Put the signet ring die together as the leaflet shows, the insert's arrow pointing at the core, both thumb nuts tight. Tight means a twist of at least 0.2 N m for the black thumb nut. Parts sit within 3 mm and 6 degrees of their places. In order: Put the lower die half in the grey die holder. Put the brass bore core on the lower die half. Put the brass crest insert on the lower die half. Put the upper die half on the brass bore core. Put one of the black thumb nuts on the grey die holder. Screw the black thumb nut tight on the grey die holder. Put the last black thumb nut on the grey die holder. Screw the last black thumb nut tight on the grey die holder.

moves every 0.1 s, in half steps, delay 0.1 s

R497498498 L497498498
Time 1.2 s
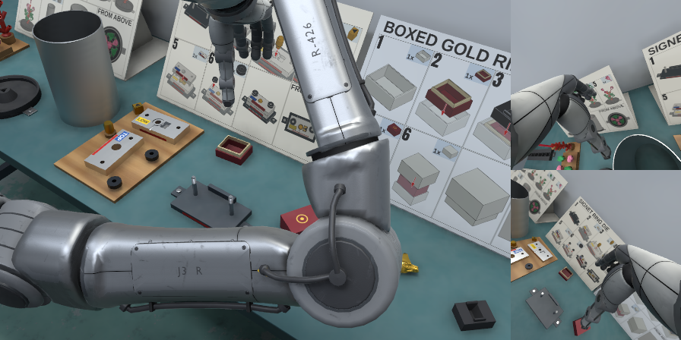C543 R493597408500600500529500596104t509490633i525612635m507613635r489613631e521599325 L413594508500600500471500404104t509510633i525388635m507387635r489387631e322578473

B498498500
B492491500
B484482500
B476474500
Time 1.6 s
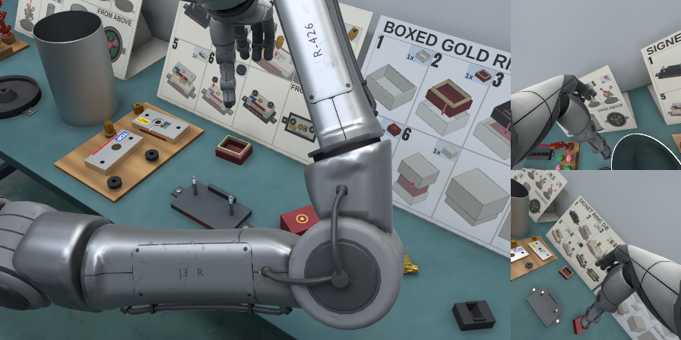C543 R494597406500600499529501596104t509490633i525612635m507613635r489613631e522599323 L414595506500600499471499404104t509510633i525388635m506387635r489387631e323578471

B468467500
B462460500
B458455500
B456452500
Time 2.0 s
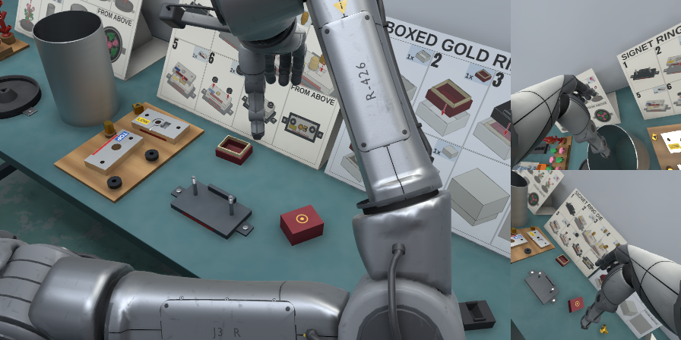C543 R505597388500600500529500596104t509490633i525612635m507613635r489613631e531599308 L424594488500600500471500404104t509510633i525388635m507387635r489387631e332578456

B454450500
B454451500
B456453500
B459456500
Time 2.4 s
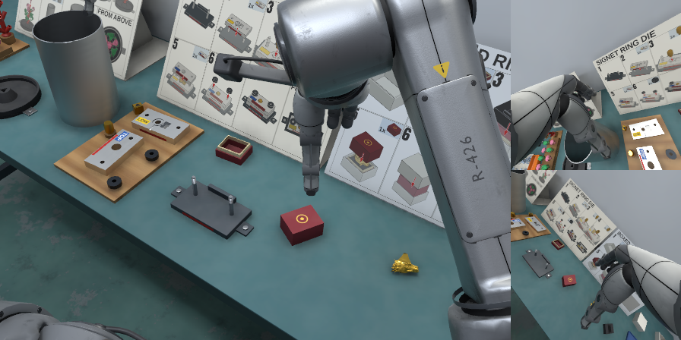C543 R518598366499600500529500596104t509490633i525612635m507613635r489613631e545599284 L437594467500600500471500404104t509510633i525388635m507387635r489387631e347578432

B464461500
B470468500
B478476500
B486484500
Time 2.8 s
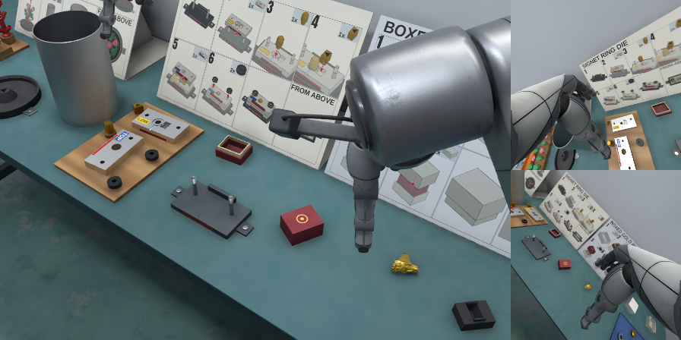C543 R529598347499600500529500596104t509490633i525612635m507613635r489613631e556598264 L448594447500600500471500404104t509510633i525388635m507387635r489387631e358578412

B494493500
hold
hold
hold
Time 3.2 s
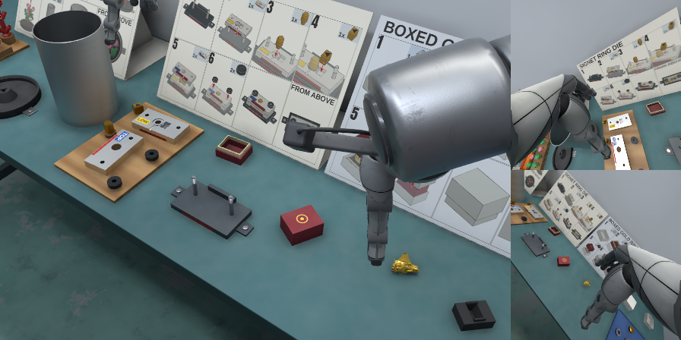C543 R531598343500600499529501596104t509490633i525612635m507613635r489613631e559598260 L451595443500600500471500404104t509510633i525388635m507387635r489387631e360578408

hold
L499496494
Lt500504499i500495498m500498499
L494500501t498513494i500486493m500489494r500494497
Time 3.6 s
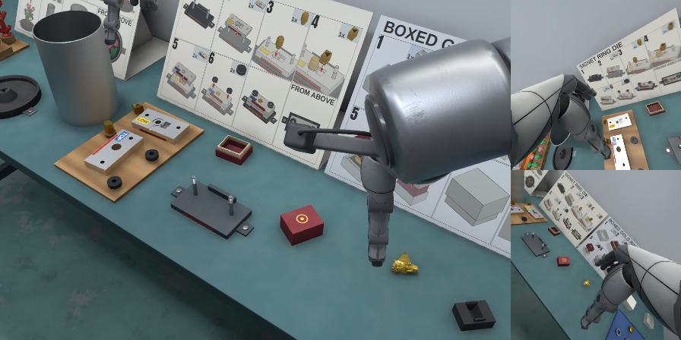C543 R531597342500600500529500596104t509490633i525612635m507613635r489613631e559599260 L451594443500600500471500404104t509510633i525387635m507387635r489387631e361578408

Lt498522488i500475483m500480487r500486492
Lt498523485i500473479m500473480r500479485
Lt498516488i500483483m500483485r500479483
Lt499509492i500492490r500487488
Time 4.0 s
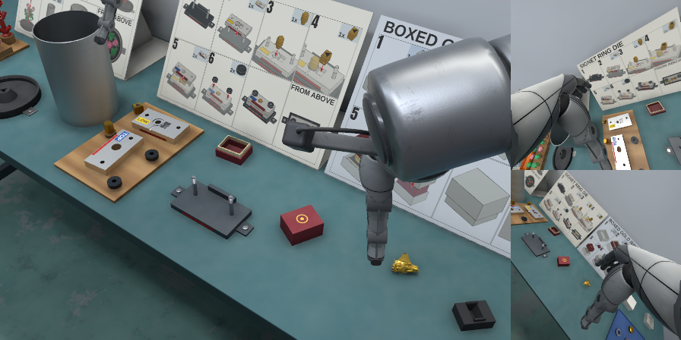C543 R531597343500600500529500596104t509490633i525612635m507613635r489613631e559599260 L451594443500600500471500404104t506530622i525365621m507368623r489374624e360578408

Lm500496495r500493493
Lm500497497r500495495
L498500499500498500500t500499501i500502502m500502502r500501502
L498508503500492500500t501495504i500506506m500507507r500506506
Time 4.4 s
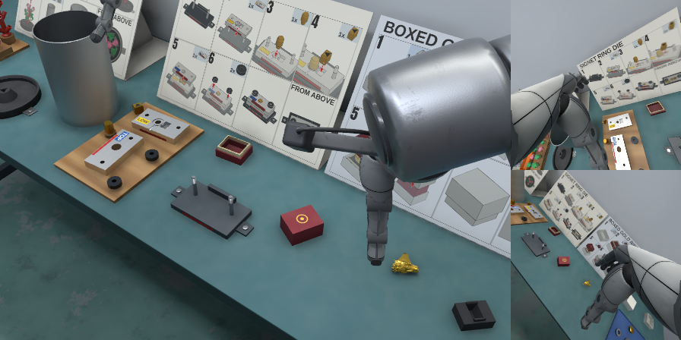C543 R531597343500600500529500596104t509490633i525612635m507613635r489613631e559599260 L451594443500600500471500404104t506539615i525358612m507358612r489359610e360578408

L497520508501486498500t501492507i500509509m500510510r500511510
L499536513501478498500t501489510i500511510m500511510r500511509
L498546518501470498500t501489508i500511509m500511509r500511509
L500552522501464498500t501490505i500511508m500511508r500511508
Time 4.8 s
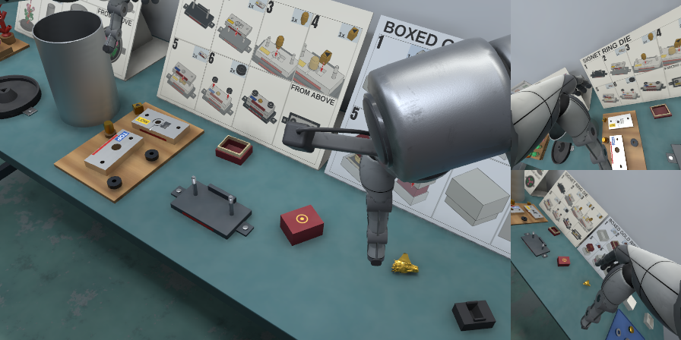C543 R531597343500600500529500596104t509490633i525612635m507613635r489613631e559599260 L451600445501600500484500401104t506529624i525368622m507369624r489370620e362580408

L499556523501462498500t501490504i500511508m500506504r500505504e527522506
L500556522501462498500i500505504m500505504r500505503e527504498
L500556522501462498500i500505503m500504502e528500497
L499554521501462498500t499506497i500504502m500502501e533502497
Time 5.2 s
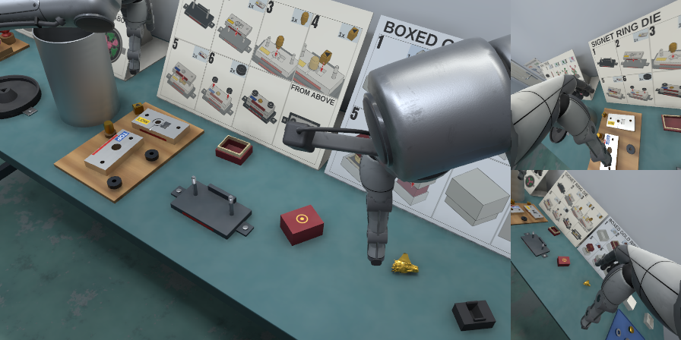C543 R531598343500600500529501596104t509490633i525612635m507613635r489613631e559599260 L451612450502600500511500401104t508518629i525379630m507378631r489379627e366583409

L500558519501462498500t498494502i500510503m500506501e535502497
L500558519503462499500t500502498i500501500m500501500e540508497
L500558519503462499500t500500499i500498499e545508496
L500558519503462499500t500502498m500498500e545508493
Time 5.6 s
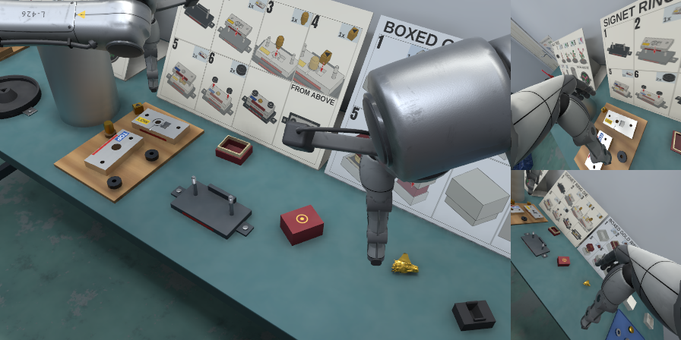C543 R531597343500600500529500596104t509490633i525612635m507613635r489613631e559599260 L452624455502600502538501408104t508517629i525385632m506382632r489380627e372583408

L499556516503462499500t500497500m500498499e546516494
L500556514503462499500t500485504i500506501m500503500e551510490
L499560513501462498500t500500501i500499500m500500501e550518492
L500558512503462499500t499499500i500501500m500500501e551524490
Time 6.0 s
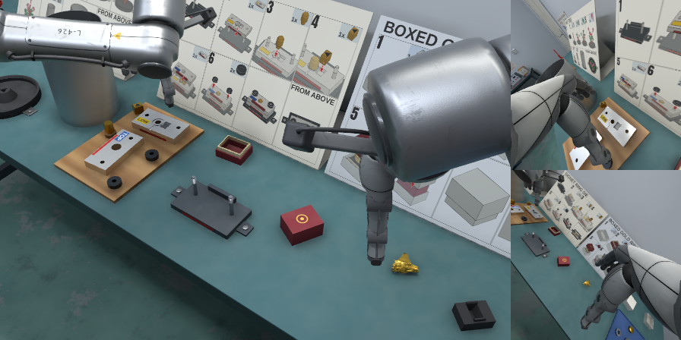C543 R531597343500600500529500596104t509490633i525612635m507613635r489613631e559599260 L453637459502600503562501422104t509511630i525385632m506382631r489380628e381585407

L497560508503462499500t499494501i500503501m500501500e557522489
L500554504503466499500t500502500i500499500m500499500e551522487
L498546499503470499500m500499500
L497540498502478501500i500496499
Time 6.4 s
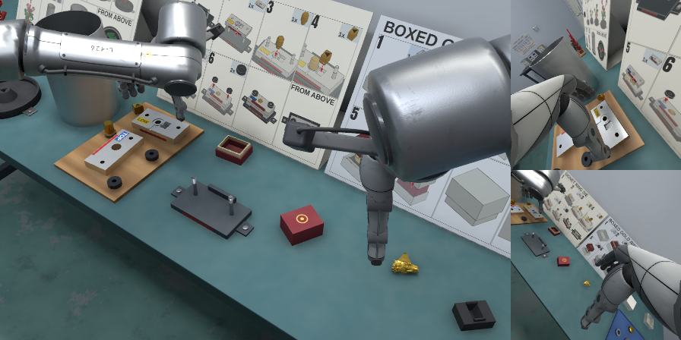C543 R531598343500600500529500596104t509490633i525612635m507613635r489613631e559599260 L453649461501600505581502441104t509512631i525384632m507382632r489380628e391589405

L496530500500488500500
L497518498500496500500
hold
hold
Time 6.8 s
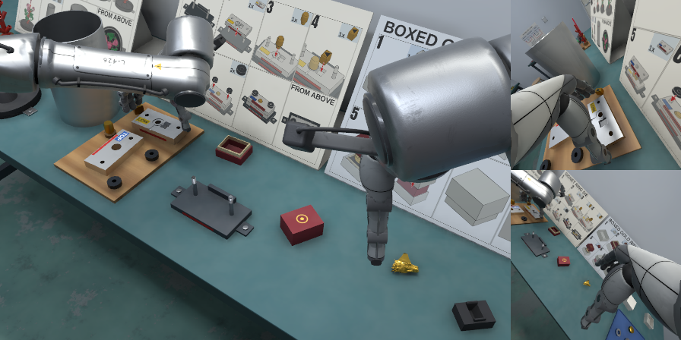C543 R531597343500600500529500596104t509490633i525612635m507613635r489613631e559599260 L453655461501600505585502448104t508516630i525381631m507381632r489380628e394594405

hold
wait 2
L496496500
L495496497
hold
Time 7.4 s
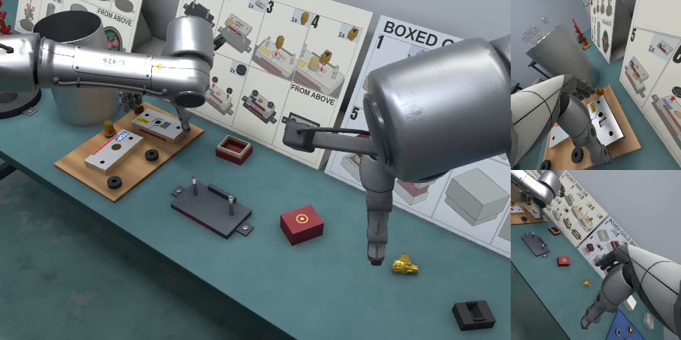C543 R531598343500600500529500596104t509490633i525612635m507613635r489613631e559599260 L452655461501600506585502448104t508516630i525381631m507381632r489380628e394594405

L497498498
hold
hold
L498500499
L499502502
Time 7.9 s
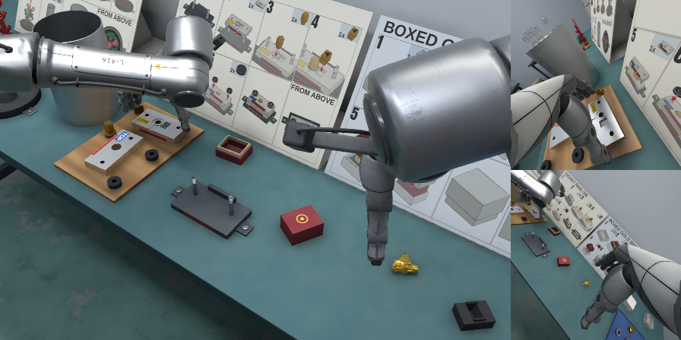C543 R531597343500600500529500596104t509490633i525612635m507613635r489613631e559599260 L452655461501600506585502448104t508516630i525381631m507381632r489380628e394594405

L500506504
L500510504501498498500
L499516502
L498520499
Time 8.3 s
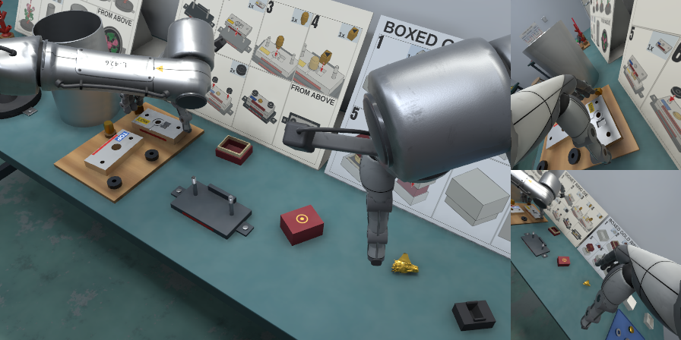C543 R531598343500600500529500596104t509490633i525612635m507613635r489613631e559599260 L453657462501600506586502448104t508516630i525381631m507381632r489380628e395595405

L498522496
L497520498
L497514498
L498506499
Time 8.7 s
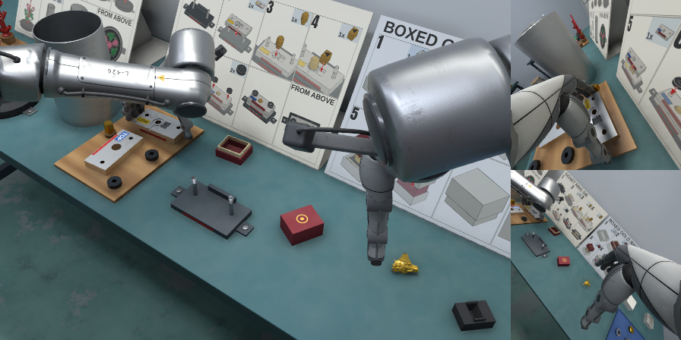C543 R531597343500600500529500596104t509490633i525612635m507613635r489613631e559599260 L453661462501600506586502448104t508516630i525381631m507381632r489380628e395598406

L498502499
hold
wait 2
Lt500497502m500504502r500503502
Lt501495503m500505503r500505503
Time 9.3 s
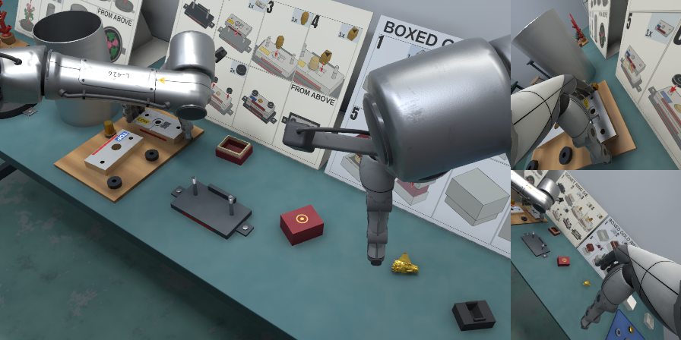C543 R531597343500600500529500596104t509490633i525612635m507613635r489613631e559599260 L453662462501600506586502448104t508516630i525381631m507381632r489380628e395599406

Lm500505503r500505503
Lt501495502m500499499r500506502
Lt501495501m500498498r500506501
Lt501496501r500501500
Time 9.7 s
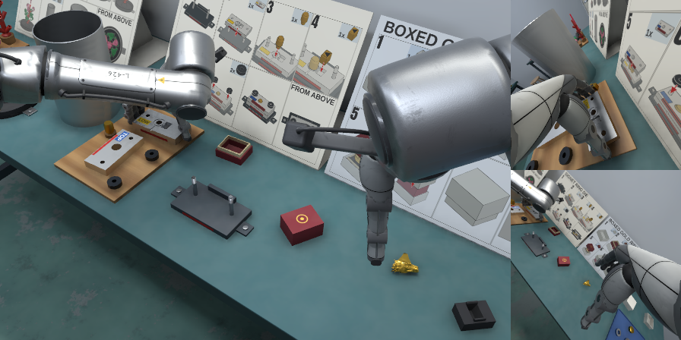C543 R531597343500600500529500596104t509490633i525612635m507613635r489613631e559599260 L453662462501600506586502448104t509511633i525381631m506384634r489385631e395599406

Lt500494501i500504501m500504501
Lt500479503i500512503m500509502r500502501
Lt501464503i499520505m500513503r500505501
L497498498t501460502i499520505m500513502r500506502
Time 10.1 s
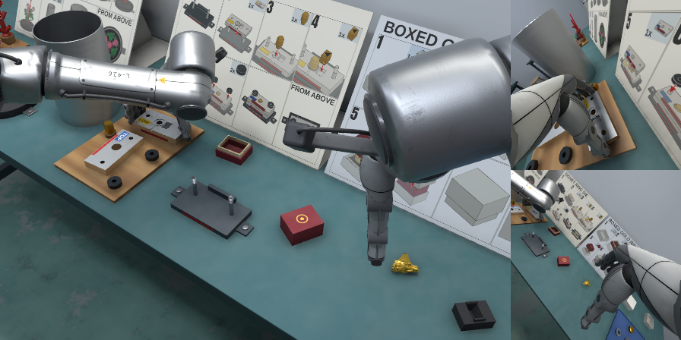C543 R531598343500600500529500596104t509490633i525612635m507613635r489613631e559599260 L453662462501600506586502448104t509508633i525383632m506384633r489385630e395599406

Lt500461501i499519504r500507502
Lt500461501
Lt500462501
Lt500462501r500508502
Lt500462501
L497488498t500461501
L497468498t500461501
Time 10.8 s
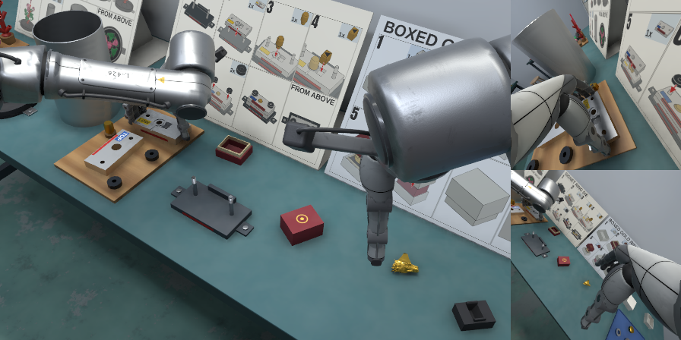C543 R531597343500600500529500596104t509490633i525612635m507613635r489613631e559599260 L453662462501600506586502448104t509507634i525385633m507385634r489385631e395599406

L502442489500502500500t500461501e509464489
L511420472t500461501e515436476
L523420446500504500500t500461501e523422467
L536438421500504500500t500461501e530426460
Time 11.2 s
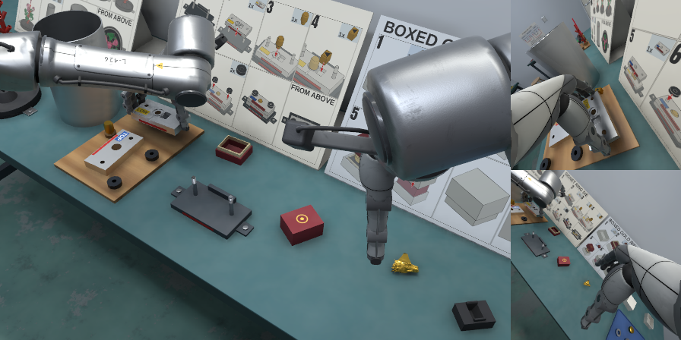C543 R531597343500600499529501596104t509490633i525612635m507613635r489613631e559599260 L453655461501600506585502448104t509506634i525385633m507385634r488385631e395591404

L543462407499504502500t500461501e539434454
L546478399499504502500t500461501e544448454
L548488395500504500500t500461501e547454449
L548494395498504499500t500461501r501508502e548466450
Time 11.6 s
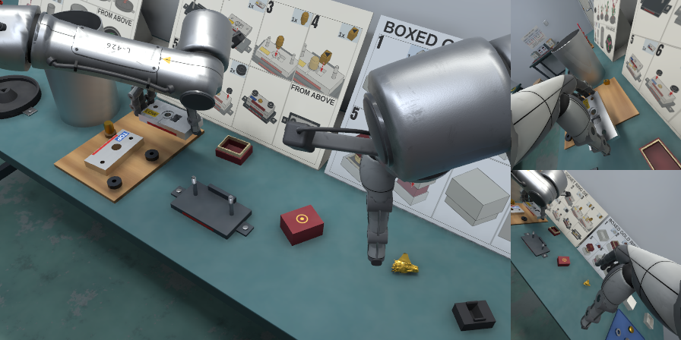C543 R531597343500600500529501596104t509490633i525612635m507613635r489613631e559599260 L463643442501600506584502445104t509506634i525385633m507385634r488385631e401576395

L548496395497504501500t500461501e548480455
L550500396497504501500t500461501
L547504402500504500500t500461501
L540508412500504500500t500461501
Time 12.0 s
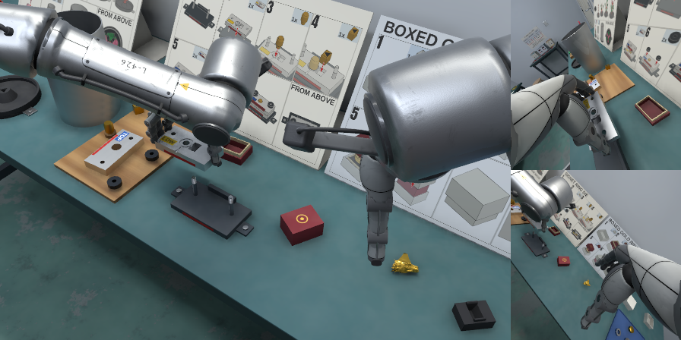C543 R531597343500600500529501596104t509490633i525612635m507613635r489613631e559598260 L474643420502600506582502443104t509506634i525385633m507385634r489385631e410570385

L530514431t500461501
L518524457497502501500t500461501
L509522479t500461501e515526503
Lt500461501
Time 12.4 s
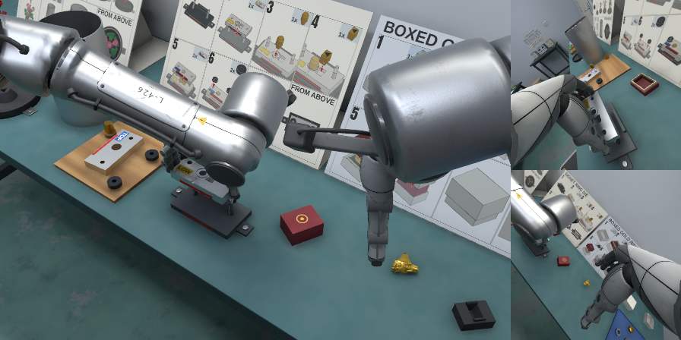C543 R531597342500600500529500596104t509490633i525612635m507613635r489613631e559598260 L481647406501600506581503441104t509506634i525385633m507385634r489385631e416571380

Lt500461501
Lt500461501
L497496498t500461501
L496498500t500461501
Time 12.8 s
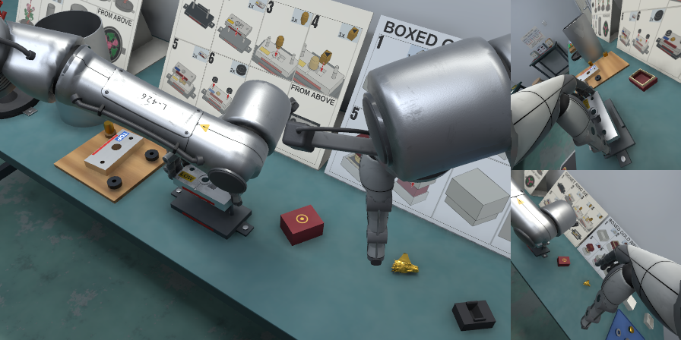C543 R531598343500600500529501596104t509490633i525612635m507613635r489613631e559598260 L481649405501600505581502441104t509506634i525385633m507385634r489385631e417572381

L495500504500502500500t500461501e502500497
L495502504t500461501e502496494
L496504500t500461501e503500495
L497508498t500461501e504506498
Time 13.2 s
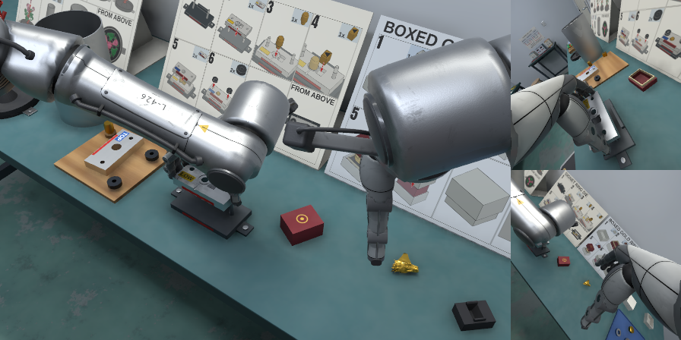C543 R531598343500600500529501596104t509490633i525612635m507613635r489613631e559598260 L481649406501600505580502440104t509506634i525385633m507385634r489385631e417572381

L497510498t500461501
L498510499t500461501
L498514499500500500500t500461501
L498498499t500461501
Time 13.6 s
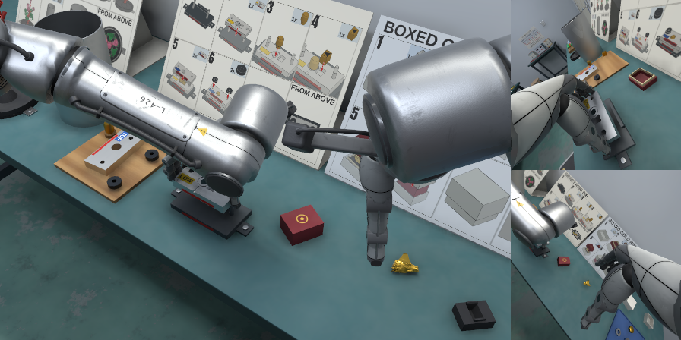C543 R531597342500600500529500596104t509490633i525612635m507613635r489613631e559598260 L481650406502600506580502440104t509506634i525385632m507385634r489385631e417572381

Lt500461501r500509502
Lt500461501
L497498498t500461501
Lt500461501
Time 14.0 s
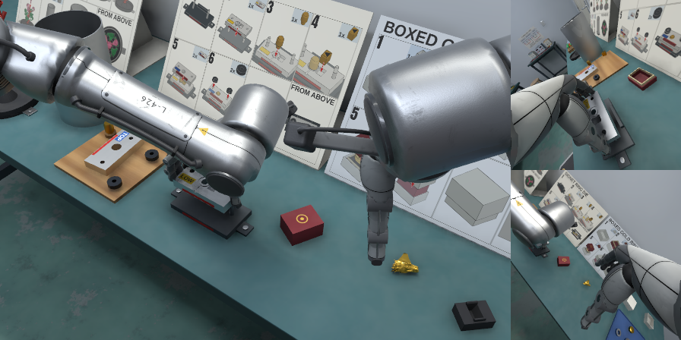C543 R532598343500600499529501596104t509490633i525612635m507613635r489613631e559598260 L481651406502600505580502440104t509506634i525385632m507385634r489385631e417572381

Lt500461501
Lt500461501
L497494498497500501500t500461501
L497496498t500461501
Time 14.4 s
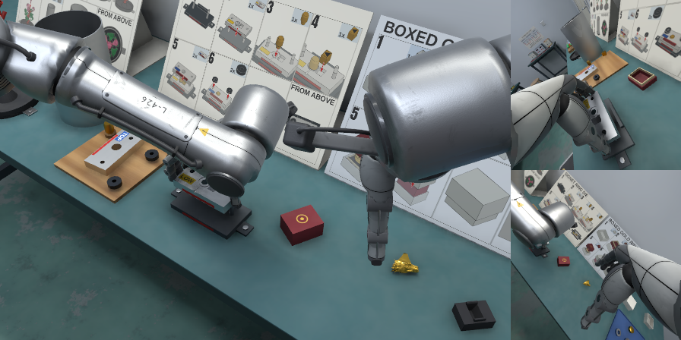C543 R531598343500600500529500596104t509490633i525612635m507613635r489613631e559598260 L481650406502600505580502440104t509506634i525385632m507385634r489385631e417572381

L497502498497500501500t500461501
L497506498t500461501
L497510498t500461501
L497510498t500461501
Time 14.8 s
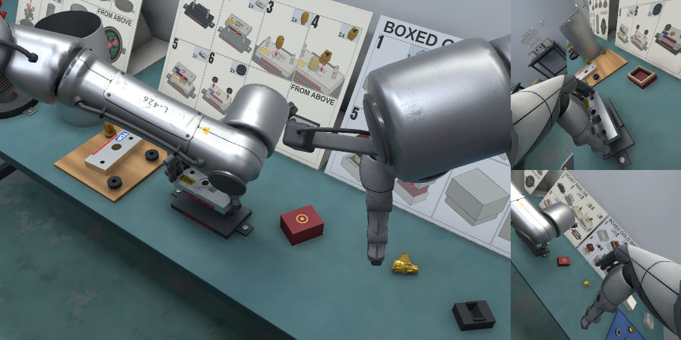C543 R531597343500600500529500596104t509490633i525612635m507613635r489613631e559598260 L481651406501600504580501440104t509506634i525385632m507385634r489385631e417573381

L497510498t500461501
L497508498t500461501
L497508498t500461501
L497510498t500461501m499512501
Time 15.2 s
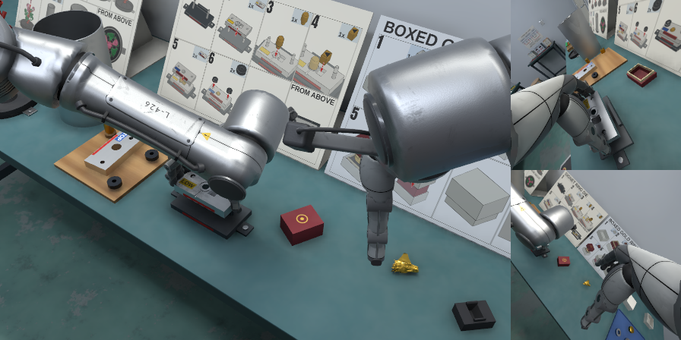C543 R531597343500600500529500596104t509490633i525612635m507613635r489613631e559598260 L481653406501600504580501440104t509506634i525385632m507385634r489385631e417574382

L497514498t500461501
L498498499500500500500t500461501
Lt500461501
Lt500461501
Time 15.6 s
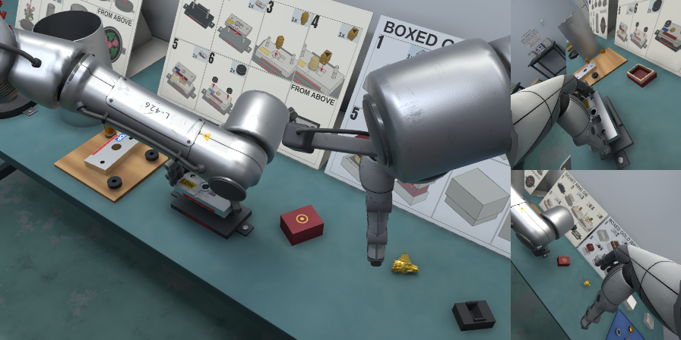C543 R531598343500600500529501596104t509490633i525612635m507613635r489613631e559598260 L481653406501600504580502440104t509506634i525385632m507385634r489385631e418574382

L497496498t500461501
Lt500461501
Lt500461501
Lt500461501
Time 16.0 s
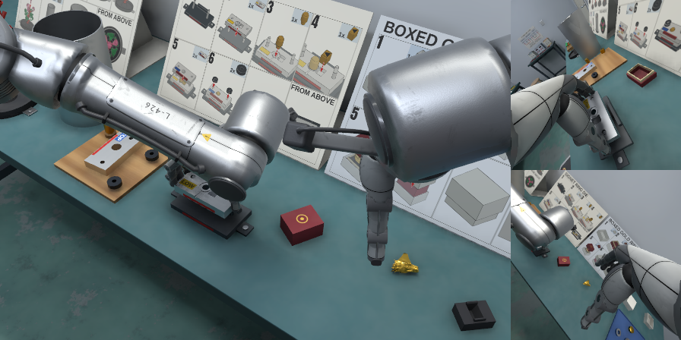C543 R531597343500600500529500596104t509490633i525612635m507613635r489613631e559598260 L481654406501600504580502440104t509506634i525385632m506385634r489385631e418574382

L495496497t500461501m500512501
Lt500461501
L495500497t500461501
L495504497t500461501
Lt500461501
